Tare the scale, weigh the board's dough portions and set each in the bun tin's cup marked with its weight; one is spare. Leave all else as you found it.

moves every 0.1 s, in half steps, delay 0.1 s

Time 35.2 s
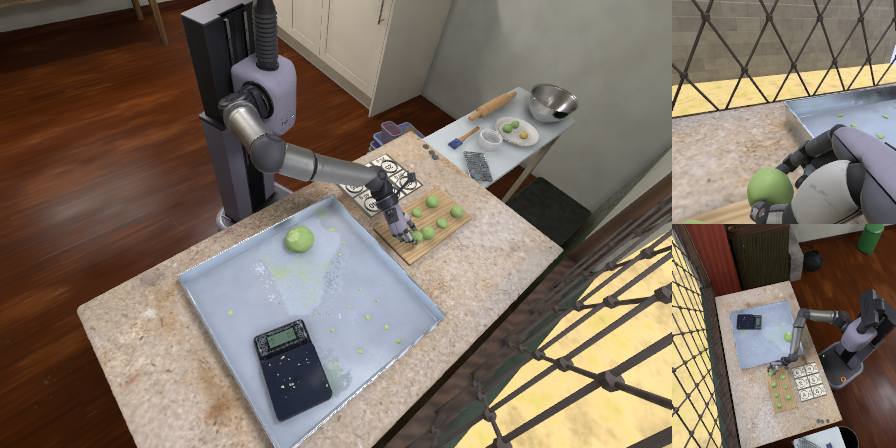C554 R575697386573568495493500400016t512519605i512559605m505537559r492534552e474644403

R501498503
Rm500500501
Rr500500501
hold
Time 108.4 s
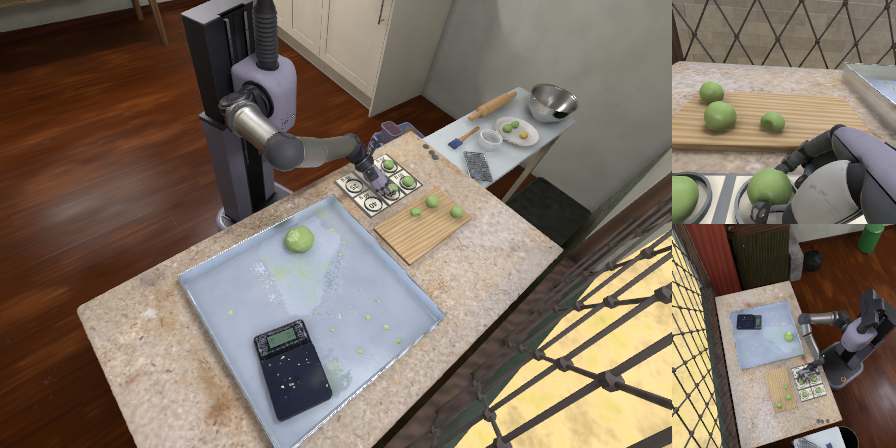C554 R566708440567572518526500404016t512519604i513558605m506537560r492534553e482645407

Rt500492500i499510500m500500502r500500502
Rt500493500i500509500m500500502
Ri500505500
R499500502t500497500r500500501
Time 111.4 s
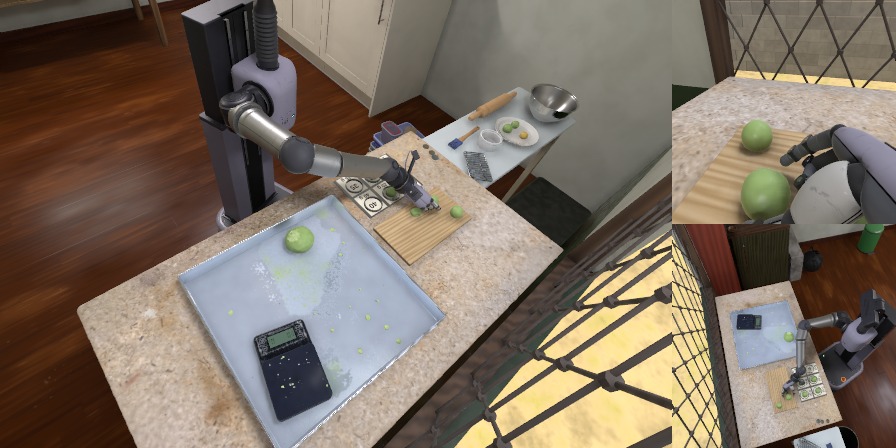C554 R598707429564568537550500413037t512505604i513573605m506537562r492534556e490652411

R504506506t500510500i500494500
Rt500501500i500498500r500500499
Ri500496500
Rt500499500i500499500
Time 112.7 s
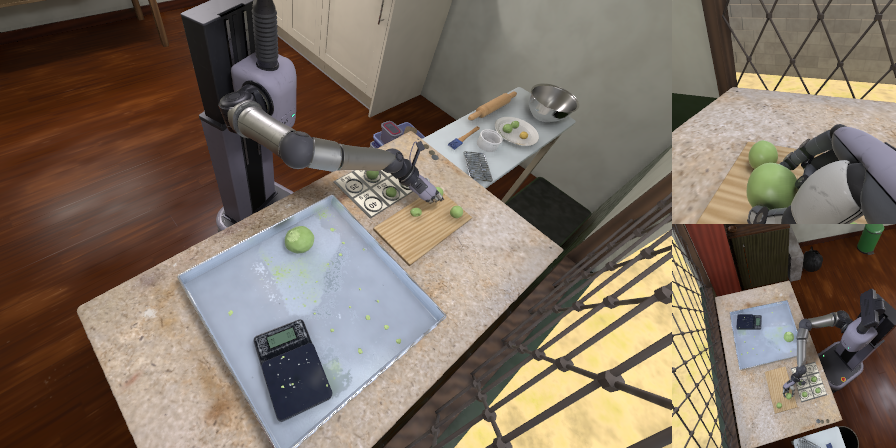C554 R599697429564568537550500413021t513515604i512561605m506537559r492534553e490647412

hold
hold
hold
R484492481500506500500
R465486457501514498500
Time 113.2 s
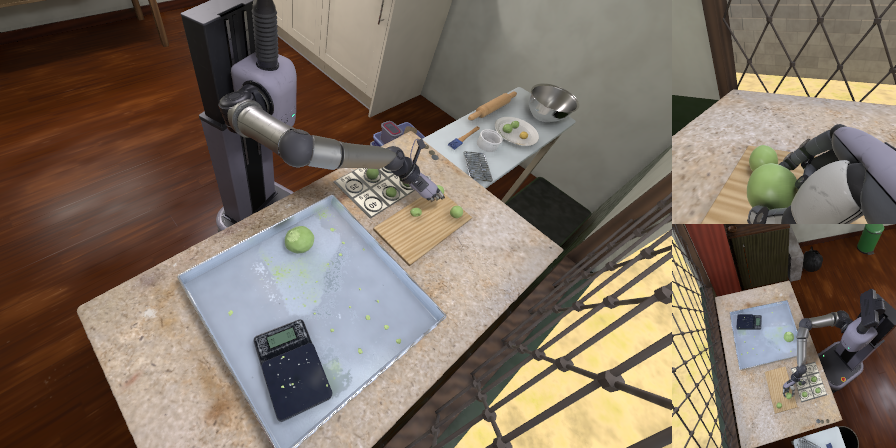C554 R599696429564568537550500413021t513515604i512561605m506537559r492534553e490647413

R441478429501522498500
R425476410501528498500
R415478397500530500500
R410480392500532500500
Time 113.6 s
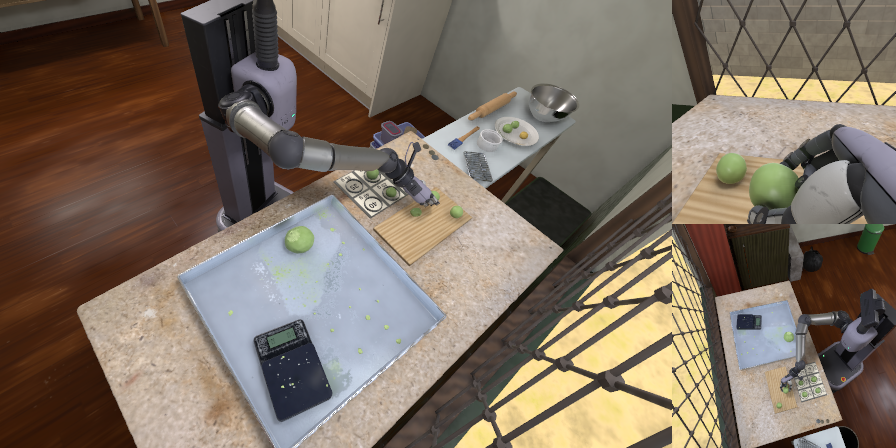C554 R591693420568567530541500409021t513515604i512561605m506537559r492534553e482645408

R409484391500532500500e415500459
R409490389500534500500
R409494389500534500500
R411496390498534499500
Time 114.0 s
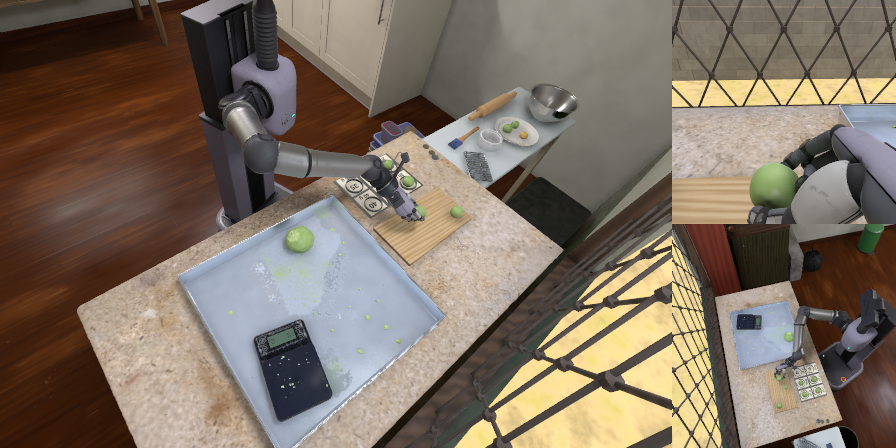C554 R577691401572567518524500403021t512515604i512561605m506537559r492534553e469644401

R411496390498534499500
R411498390500534500500
R409498389500534500500
R409498389500534500500e432522487
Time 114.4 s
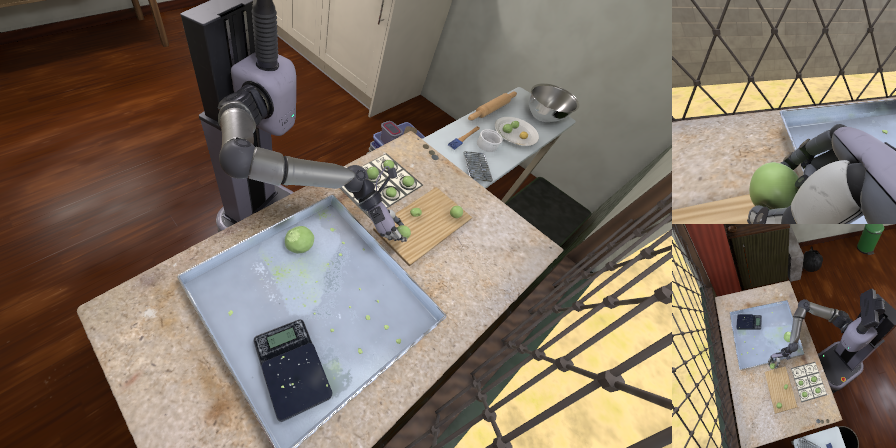C554 R563690382575567503505499400021t512515604i512561605m506537559r492534553e456645397

R409498389500534500500
R411498390500534500500
R411500390500534500500
R411498390498534499500
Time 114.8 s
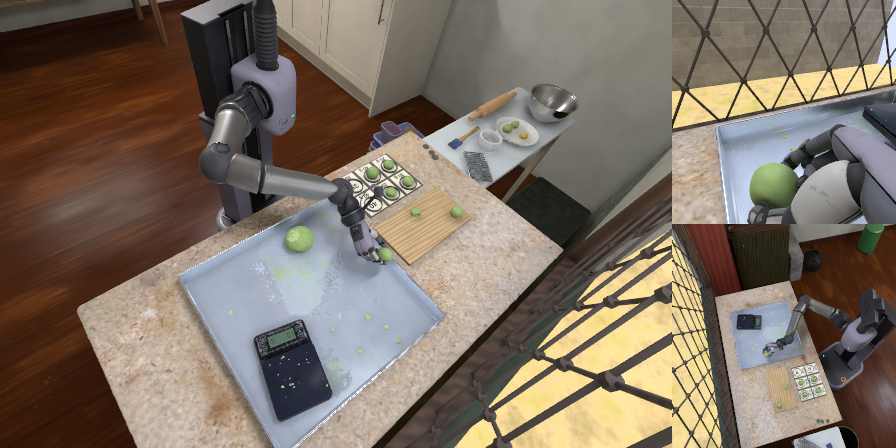C554 R548690364574567490486500401021t512515604i512561605m506537559r492534553e445648395

R411498390498534499500
R410498387498534499500
R412498388500534500500
R412498388500534500500
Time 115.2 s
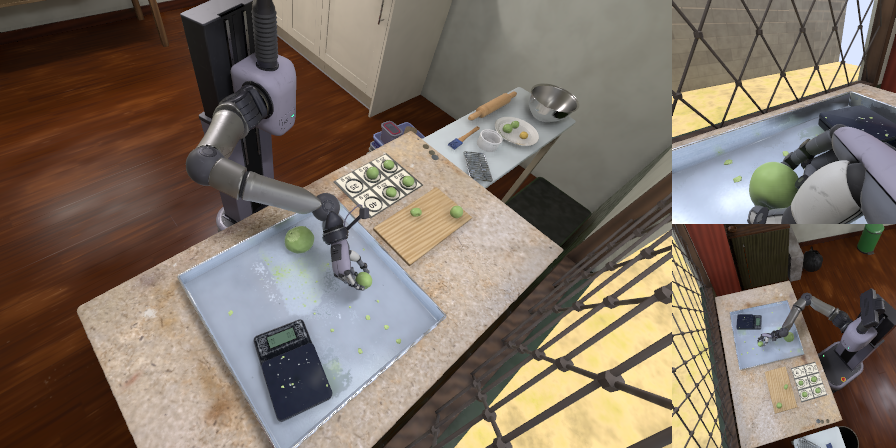C554 R533690345571566476468500405021t512515604i512561605m506537559r492534553e438650395

R411498390500534500500
R411498390498534499500
R411500390498534499500
R412502388500536500500
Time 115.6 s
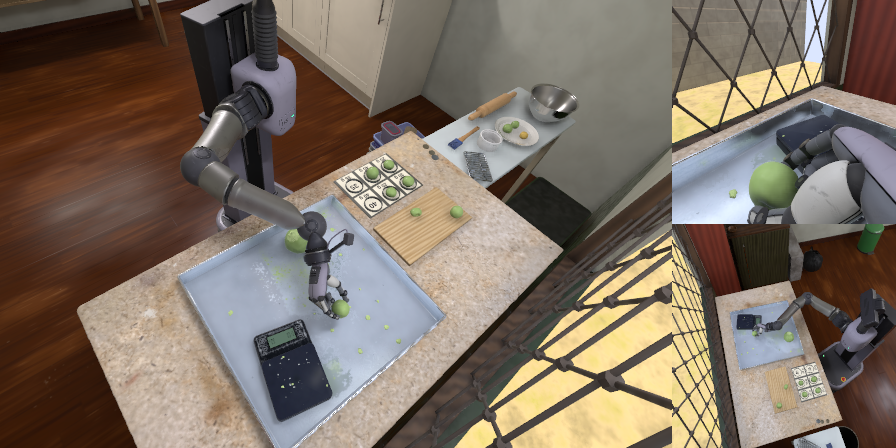C554 R519690326565566463451500413021t512515604i512561605m506537559r492534553e435652395

R414502389500536500500e522508498
R417508392498534499500
R429530409498528499500
R444552432498522499500
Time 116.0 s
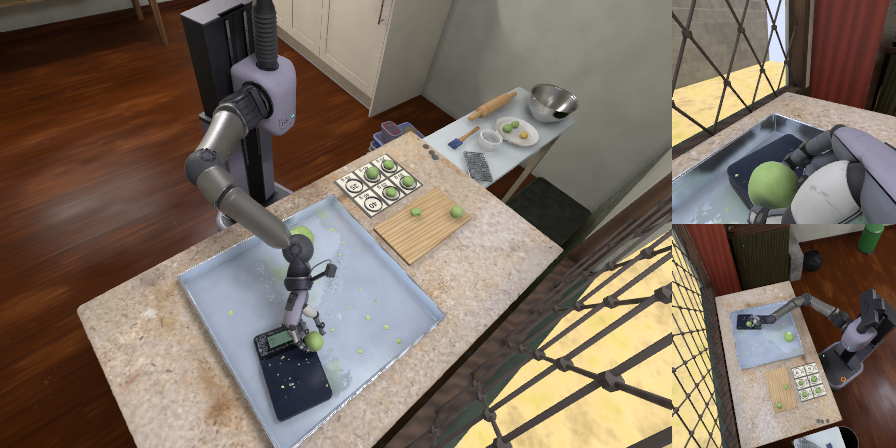C554 R505691307557566451435500424021t513515604i512561605m506537559r492534553e438653395

R466558459
R484552481
R494536493t500499500i500501500m500500501
R497520501t500493501i500508501m500500502r500500502
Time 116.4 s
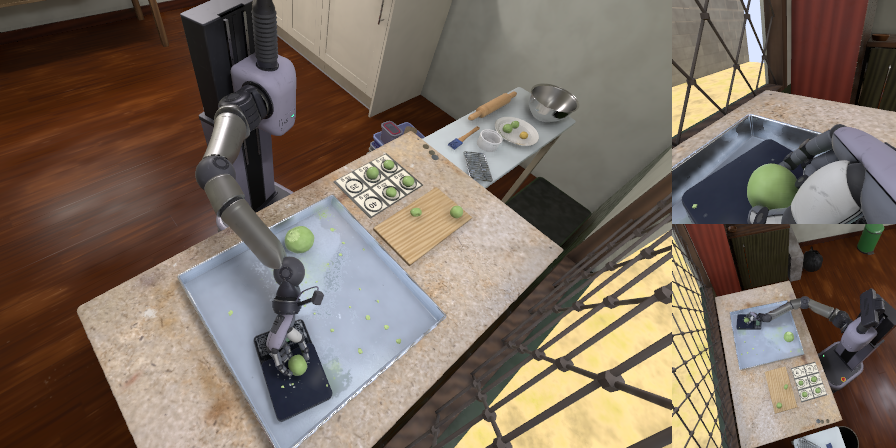C554 R498700298553566446428500430021t513515604i512561605m506537559r492534553e443656394

R499508502t500489500i500513500m500500503
R499500504t500490500i500512500r500500502
R495490509i500507500
R488480515t500497500i500502500
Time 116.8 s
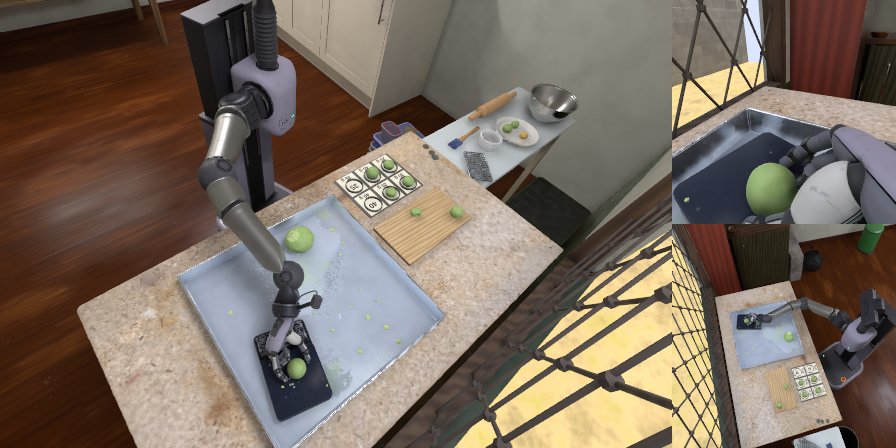C554 R497703298553565446428500430037t512506604i512573606m506537562r492534555e444657394

R485476518
R485476518
R491484514
R495490509
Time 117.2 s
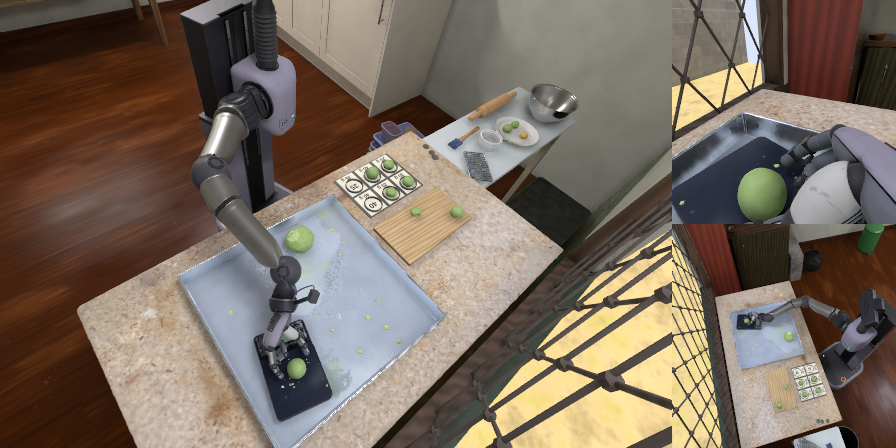C554 R495700300552565445428500431041t512503604i512575606m506537562r492534555e439656394

hold
hold
hold
hold
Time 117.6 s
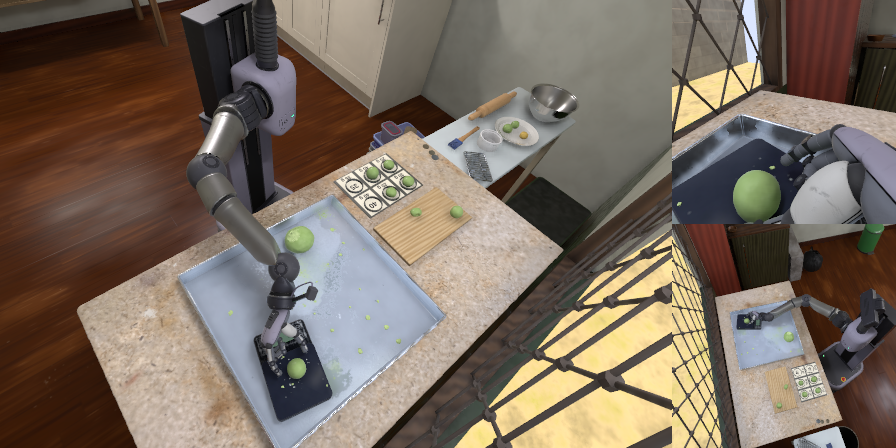C554 R494699301552565446428500431041t512503604i512575606m506537562r492534555e438655395

hold
hold
hold
hold
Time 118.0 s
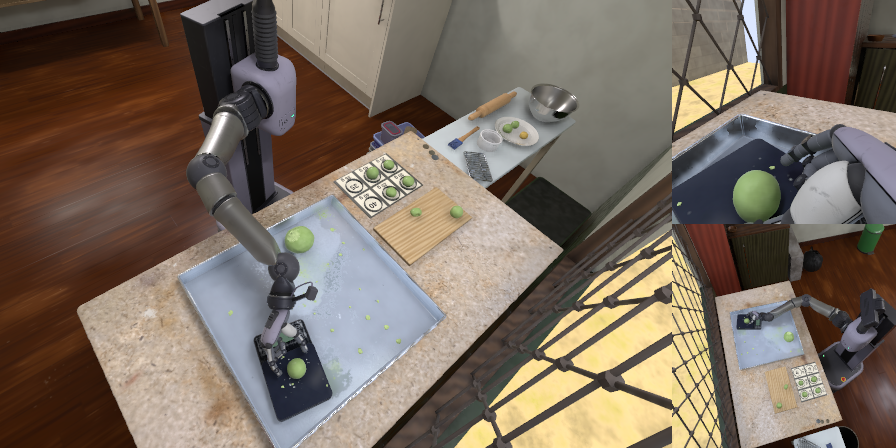C554 R494699301553565446428500430041t512503604i512575606m506537562r492534555e438655395

R506506496
R511514489
R514518486
R514518486t500504500i500497500
R511514489t500512500i500489500
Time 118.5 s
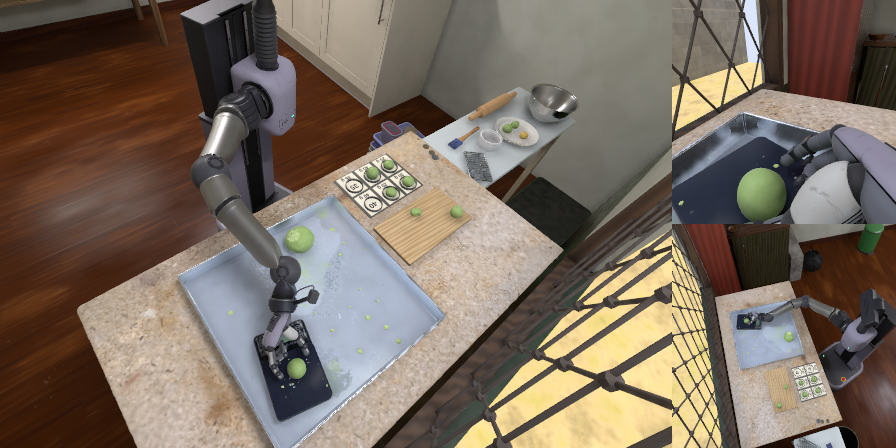C554 R496701299553565446428500430041t512503604i512575606m506537562r492534555e441656394

R507508494
Rt500510500i500490500
Rt501502500i501498500
Rt500499500i500497500
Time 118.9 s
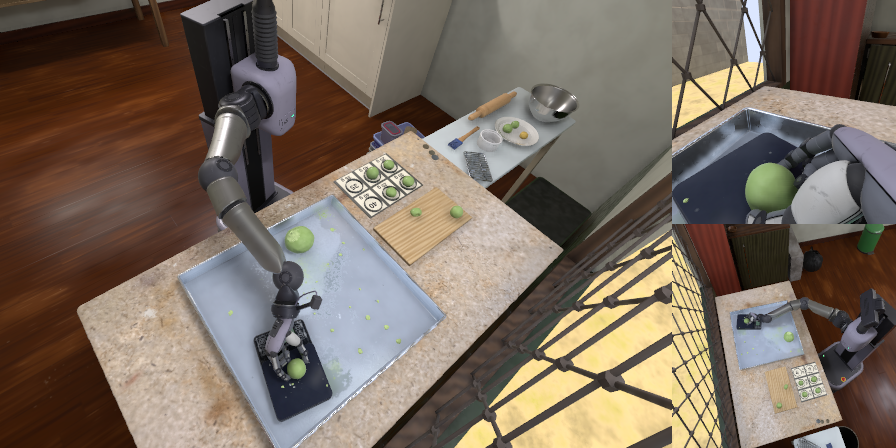C554 R497703297553565446428500430025t512513605i512565606m506537562r492534555e444657394

R500494500t500503500
R502472501
R501446503t500502500i500496500
R501428503t501503499i501494499m500500499r500500499
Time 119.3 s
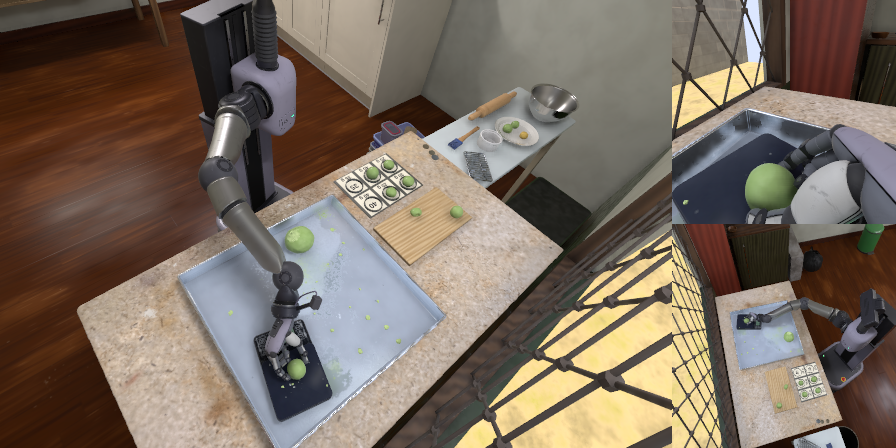C554 R497702297552565446428500430024t512514605i512563606m506537562r492534555e444657394

R499428504m500500498r500500498
R499448502t500504499
Rm500500498
R499488502r500501499
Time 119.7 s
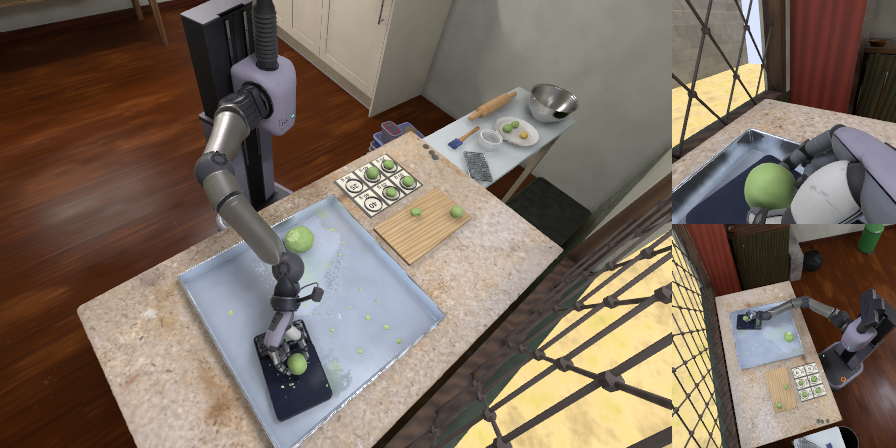C554 R497692297553565446428500430022t513514604i513560605m506537560r492534553e442653394

Rt500503500
hold
hold
hold
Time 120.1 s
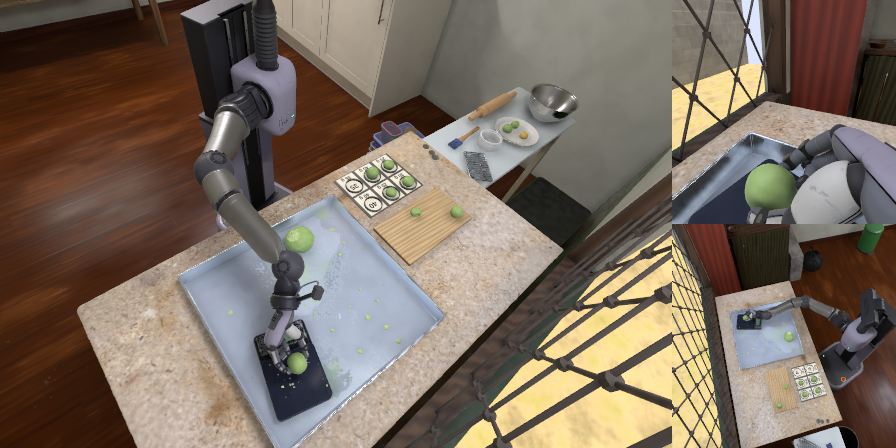C554 R497691297553565446428500430021t512514604i513560605m506537559r492535552e442653395

R502498507
R509498527500496500500
R520498555501490503500
R531496589501482503500
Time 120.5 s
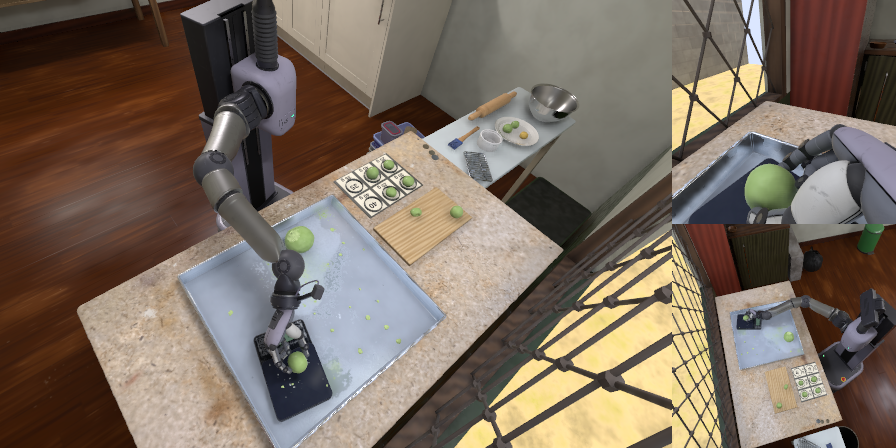C554 R497691298553566446428500430021t512514604i513560605m506537559r492535552e442653395

R541496614501476503500
R548496629501472503500
R549496636501472503500
R550498639501472503500
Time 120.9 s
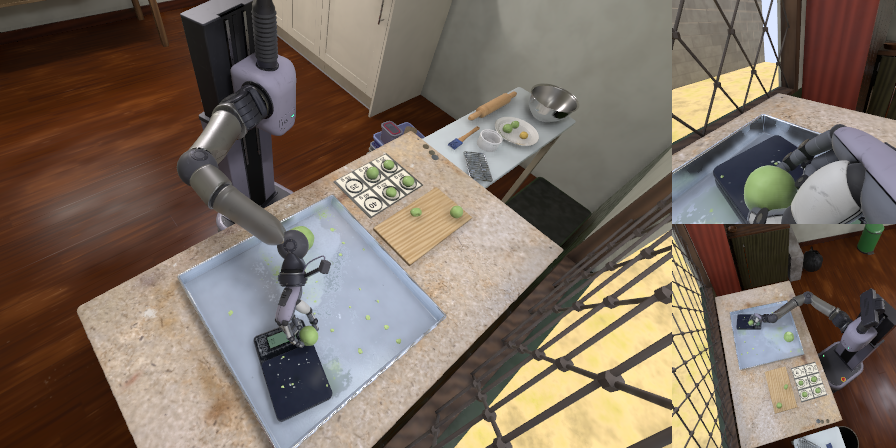C554 R503691314557567452437499423021t512514604i513560605m506537559r492535552e432653396

R550498639501472503500
R550498639501470503500
R553498637501470503500
R553498637501470503500e493506502
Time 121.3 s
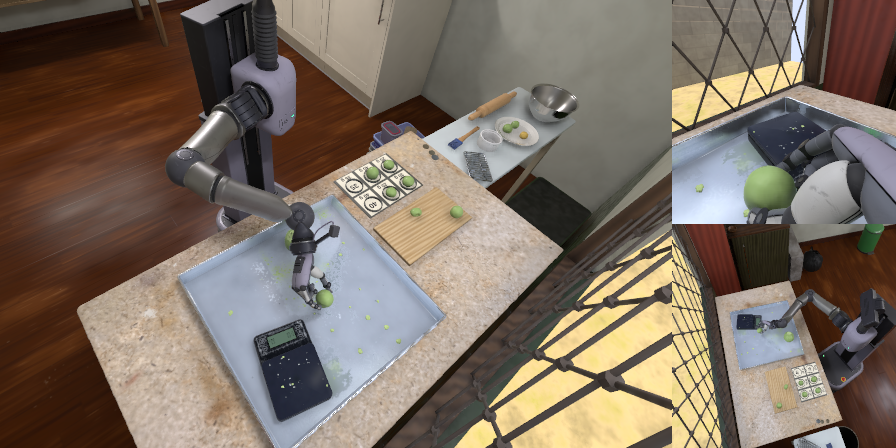C554 R512691336563568462449499414021t512514604i513560605m506537559r492535552e425655397

R553498637500470504500e498504499
R550498639502470505500
R551498637503470503500
R551498637503472503500
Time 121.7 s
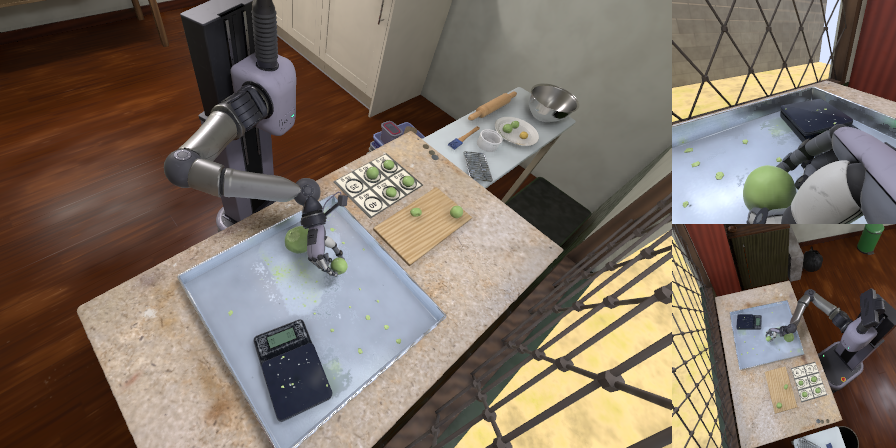C554 R520690358567569473464498407021t512514604i513560605m506537559r492535552e424655397

R551500637501472503500
R551500637501472503500
R551500637501470503500
R551502637501470503500
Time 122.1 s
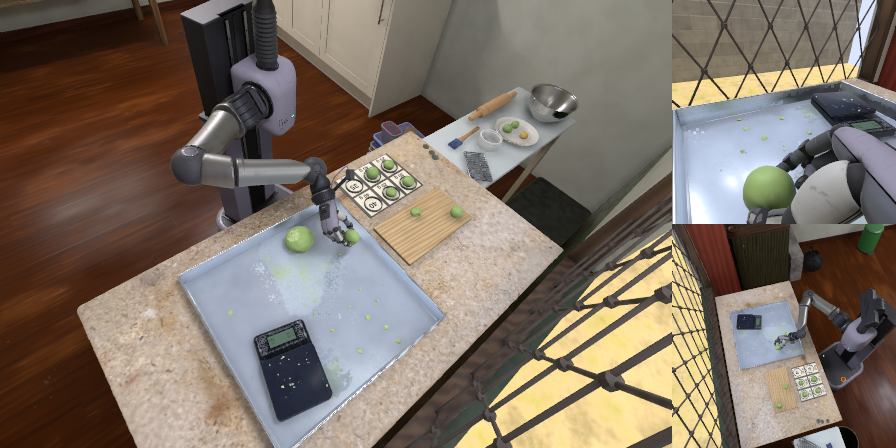C554 R529690380569570484479499402021t512514604i513560605m506537559r492535552e430651396

R551506637500470504500
R549514636502472505500e585468502
R550522634502472505500
R551532632503472503500
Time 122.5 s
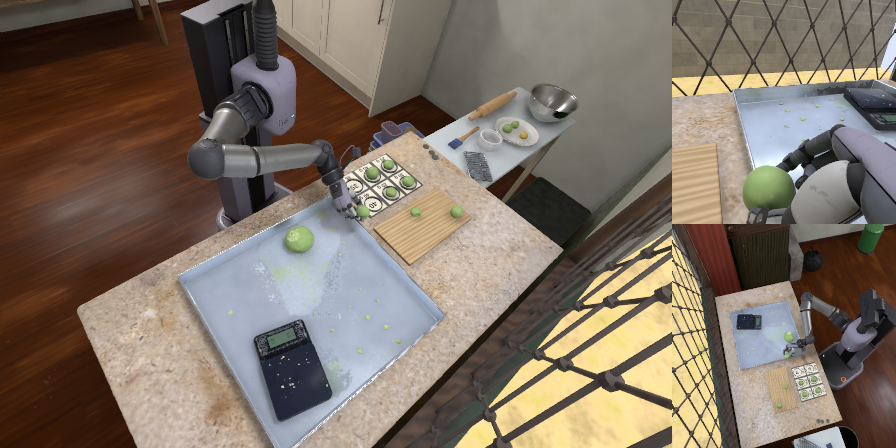C554 R537691403569572496495499400021t512514604i513560605m506537559r492535552e442645396

R552544624501474503500
R553562599502480501500
R549576570502486501500
R535574539
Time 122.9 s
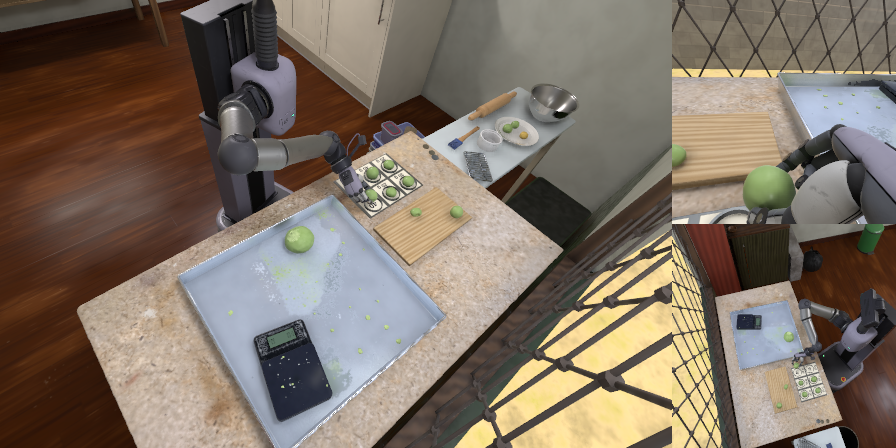C554 R545698422568573506509499400021t512514604i513560605m506537559r492535552e459642398

R519560518500496500500
R506538507t500501500i500501500m500500501
R501522503t500496500i500506500m500500502r500499502
Rt500493500i500510500m500500503r500499503
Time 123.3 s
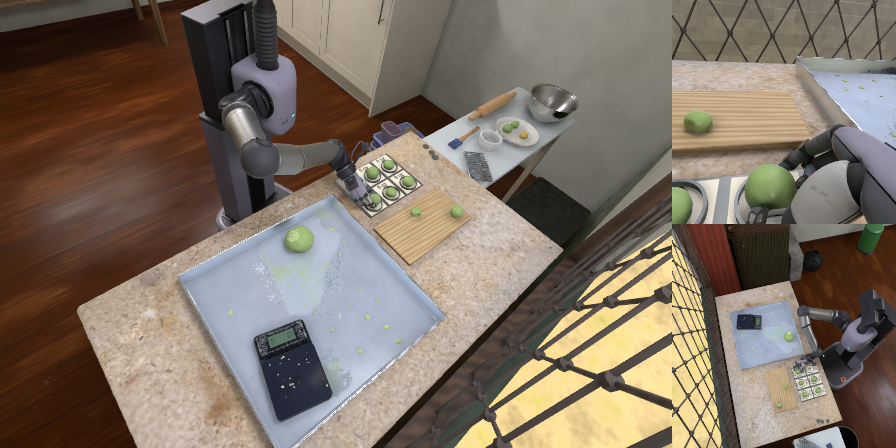C554 R550709427568573509512500401022t512514604i513561605m506537559r492535552e469646400

Ri500509500
Rt501496500
hold
Rt500499500
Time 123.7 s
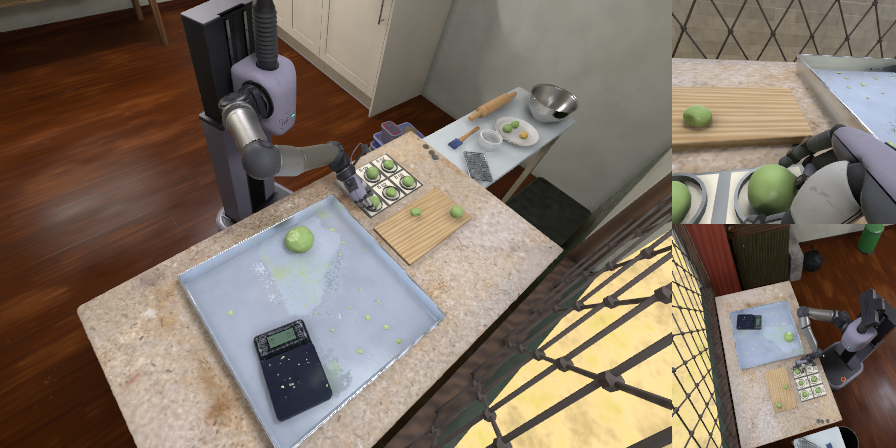C554 R550710427568573509513500401034t513508604i513572605m506537562r492534555e469647400

Ri500499500
R499482502t500498500i500501500
R495456502t500499500e478484496
R502424501500498500500e470470500
R517398496501496498500e467460503
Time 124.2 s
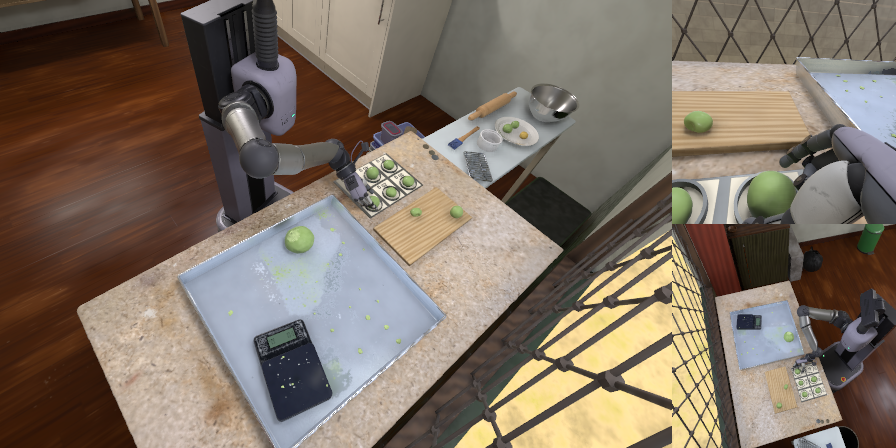C554 R549707427568573509513500401036t513506604i513573605m506537562r492534555e468646400

R549400489501494498500e485460507
R587424484501490496500
R619456479500486494500
R640478476501484492500
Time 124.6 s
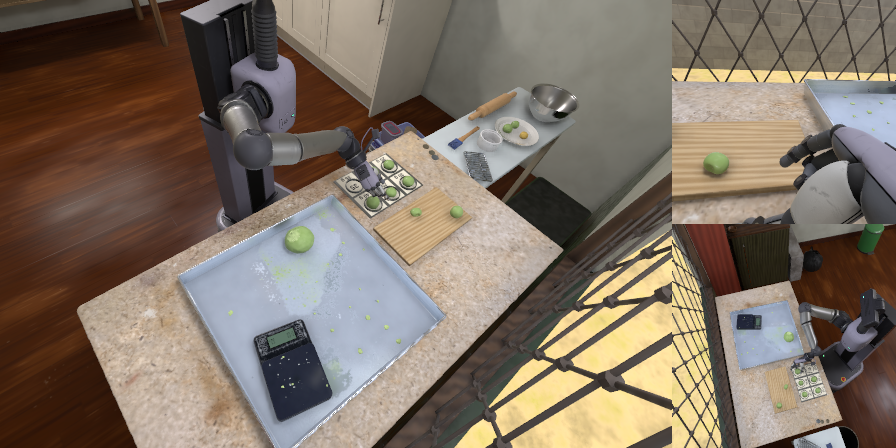C554 R558692425568572512516500401036t513506604i513573605m506537562r492534555e465640401

R647490474501482492500
R647498474501482492500
R647504474501484492500e582534537
R647508474502484490500
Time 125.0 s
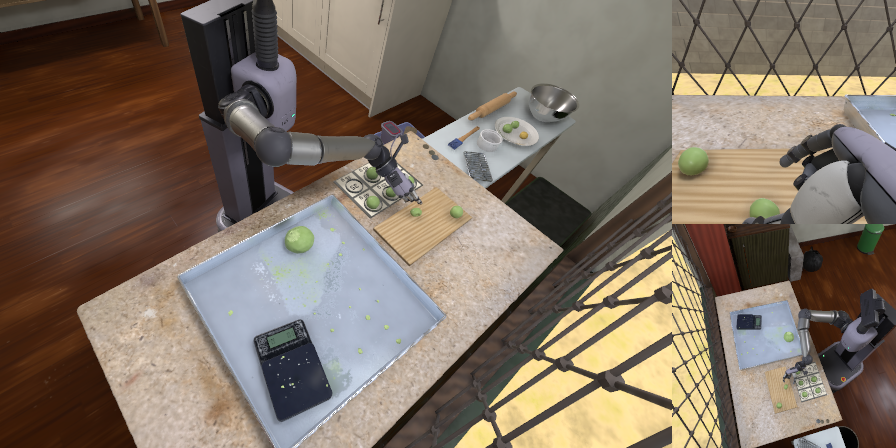C554 R581691421569570519526500403036t513506604i513573605m506537562r492534555e477641406

R633512477501486492500
R608512481501488492500
R573508487500490494500
R541504494
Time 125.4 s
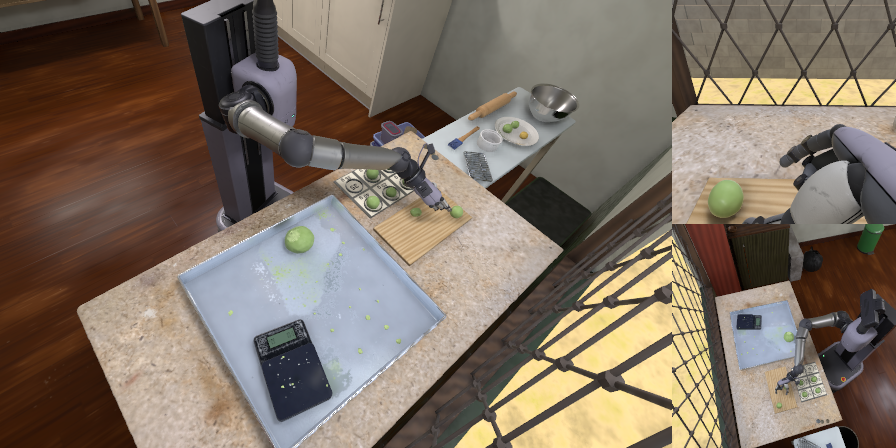C554 R602692417570567525533500406036t513506604i513573605m506537562r492534555e490647413

hold
hold
hold
hold
R514520508t500499500i500501500
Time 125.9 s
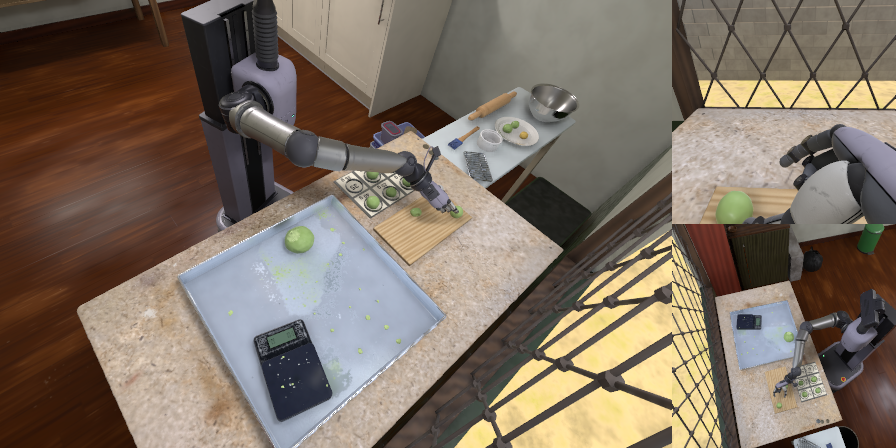C554 R606693416571566526535500406036t513506604i513573605m506537562r492534555e493649415

R532540512
R548562520
R558572522
R550566521
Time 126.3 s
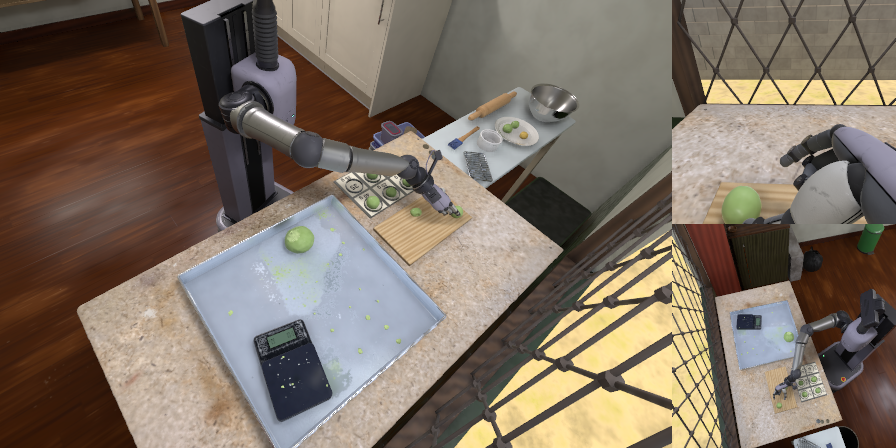C554 R610698418571566527535500406037t513505604i513573605m506537562r492534555e498653419

R539552517t500504500i500496500
R524530511t500512500i500488500
R512516507t500512500i500488500
Rt500501500i500499500
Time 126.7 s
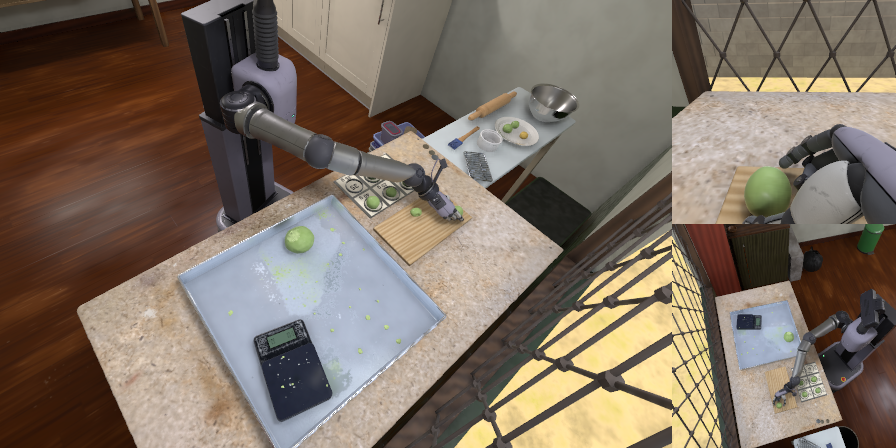C554 R617708420570566527535500406031t513509605i513569605m506537562r492534555e504661427

Rt500502500i500498500m500500499r500500499
Rt500503500i500496500m499500500r500501500
hold
Rt500502500i500499500m500500501r500500501
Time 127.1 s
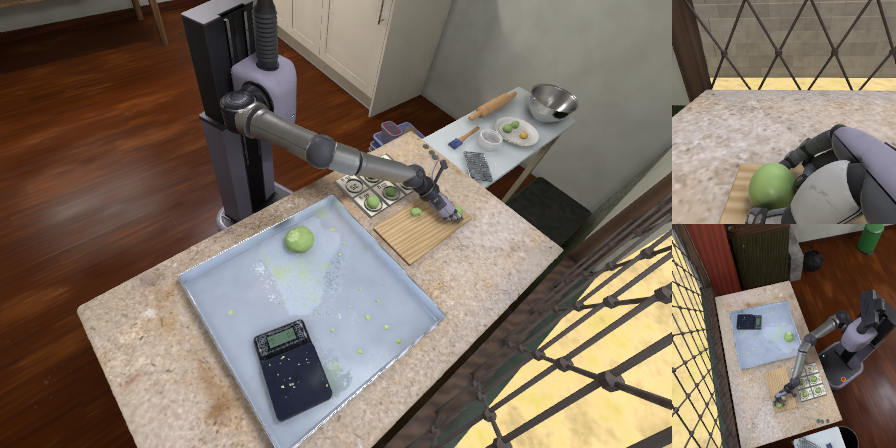C554 R617709420571566526535500406023t513514605i513563606m505537562r492534555e505662428

R499494502t500504499i501496499m500500499r500500499
R499470502r500500498
R499444502m500500498
R499428502i500497500m500500498r500500498
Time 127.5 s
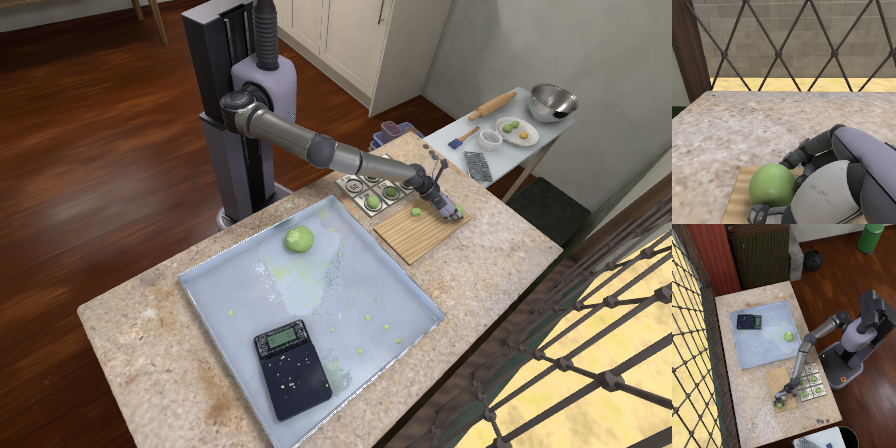C554 R618707420571566526535500406020t513516604i513561605m505537561r492534554e505662428

R499428504
R499450502
R499472502t500502500
hold
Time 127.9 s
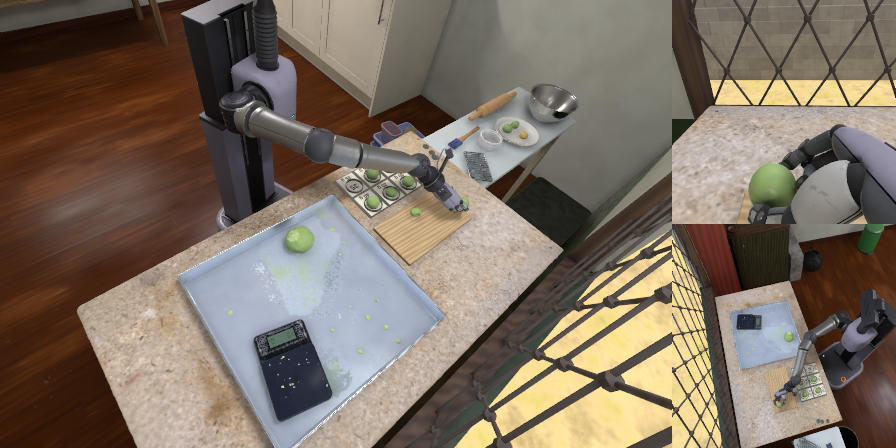C554 R618697420571566526535500406020t513516604i513561605m505537559r492534553e504656427

hold
Rt500503500
hold
Ri500497500
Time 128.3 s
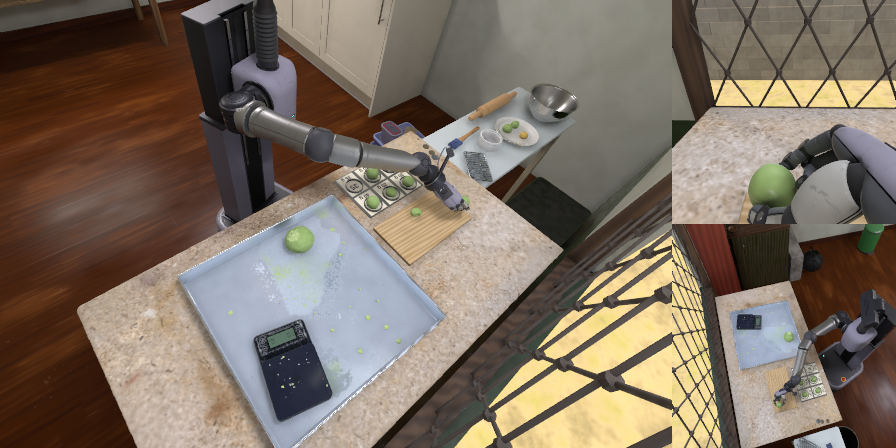C554 R618696420571566526535500406020t513516604i513561605m505537559r492534553e504655427

hold
R497498501i500496499
R483492487500506500500t500504499
R463486467500510500500i500496499
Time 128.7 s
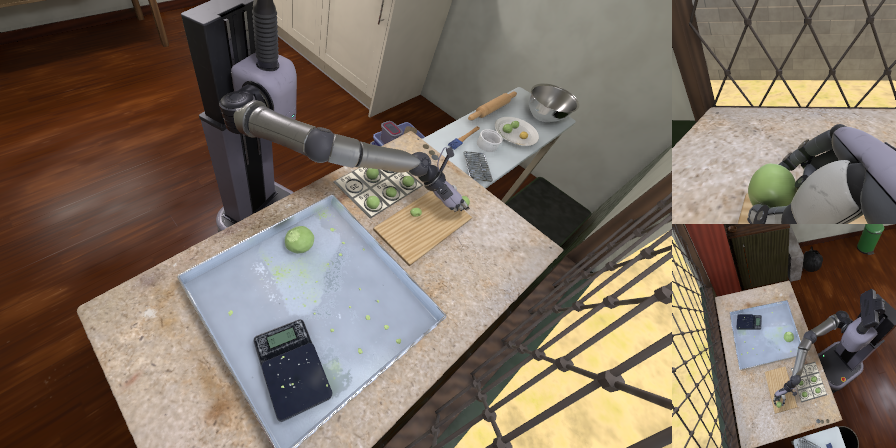C554 R617696420571566526535500406019t513516605i513560605m505537559r492534553e504655427

R439478441500518500500t500504500e452472441
R420474423500522500500
R407476412500524500500
R403478406500526500500
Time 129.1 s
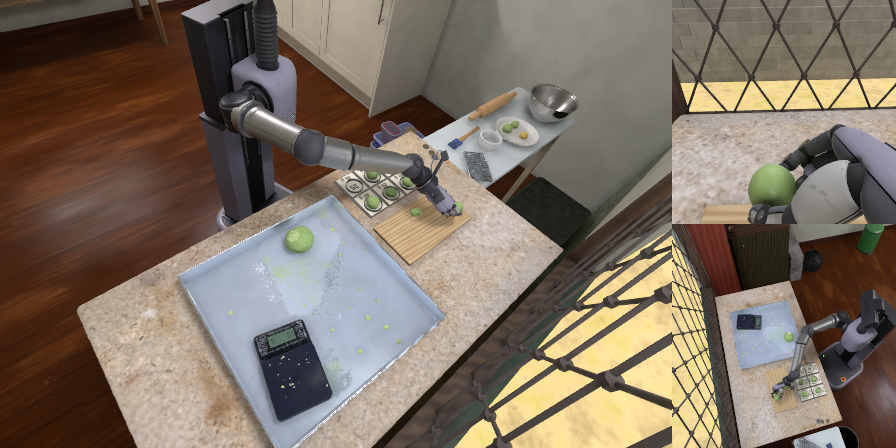C554 R608693411573566519526500403019t513517605i513560605m505537559r492534553e498651419

R399484404500526500500
R400488403500528500500
R399492404500528500500
R400496403500528500500e421496453
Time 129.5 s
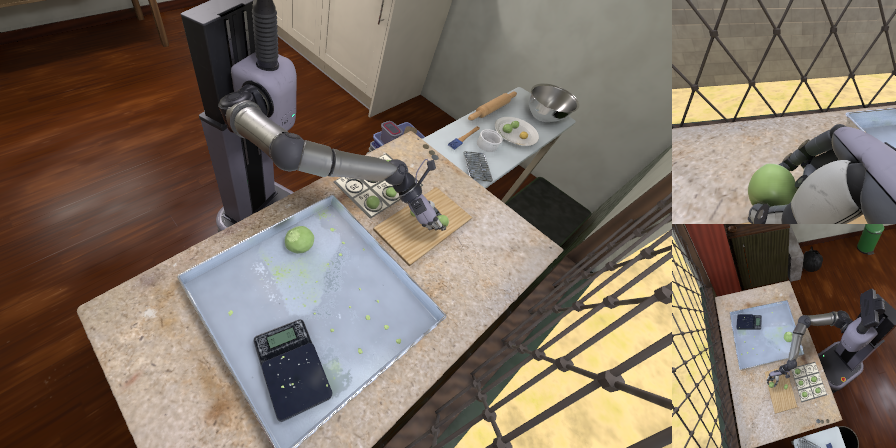C554 R592691394575565508511500401019t513517605i513560605m505537559r492534553e485647409

R399498404499528502500e422500458
R400498403499528502500
R399498404500528500500
R401498405500528500500
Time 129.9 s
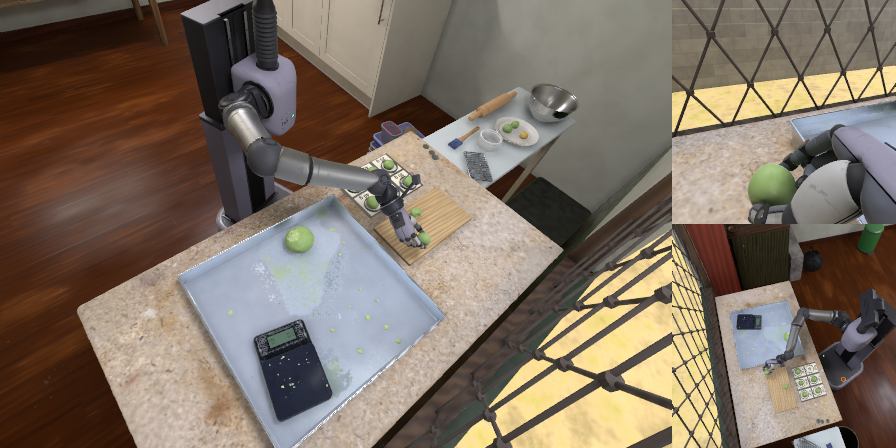C554 R576691378575566496495500400019t513517605i513560605m505537559r492534553e472646402

R401496405500526500500
R400498403500528500500
R402496403500528500500
R400498403500528500500
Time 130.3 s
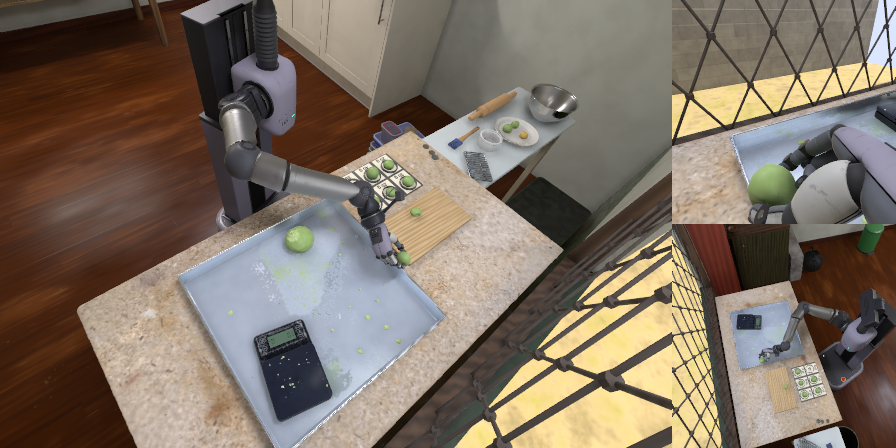C554 R560690361574565485480500402019t513517605i513560605m505537559r492534553e460646398

R402498403499528502500e440516488
R400500403499528502500e444520490
R402498403500528500500
R402498403500528500500
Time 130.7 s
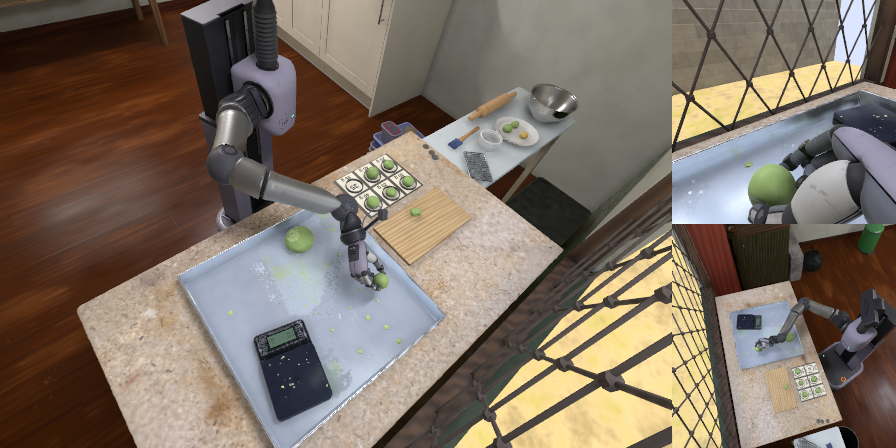C554 R544691345571566474465500406019t513517605i513560605m505537559r492534553e450648396

R402498403500528500500
R402498403500528500500
R402498403500528500500
R402498403498528499500
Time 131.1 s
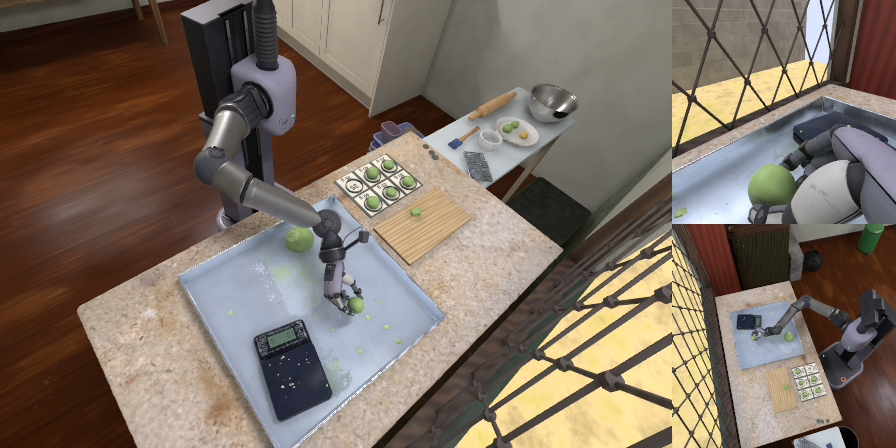C554 R528691329566566463451500413019t513517605i513560605m505537559r492534553e443650395

R400500403498528499500
R402500403499528502500
R402504403500528500500
R404510404499528502500
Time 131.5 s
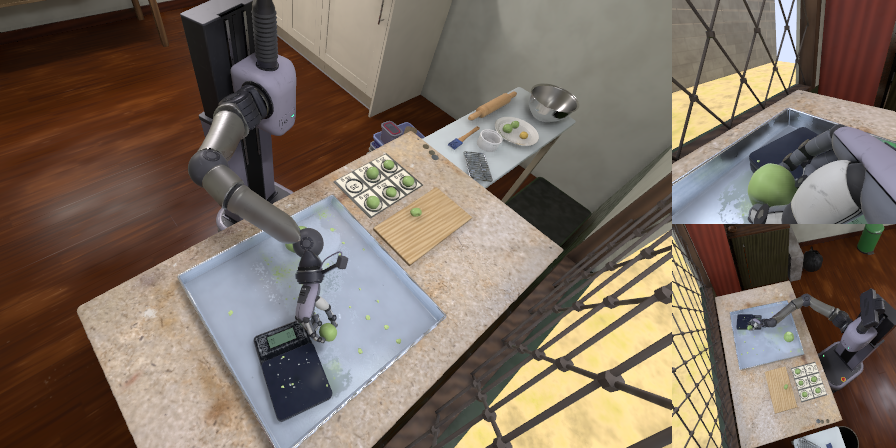C554 R511691312559566454438500421019t513517605i513560605m505537559r492534553e439652395

R419530420498524499500
R439550441498518499500
R464558465
R483552483
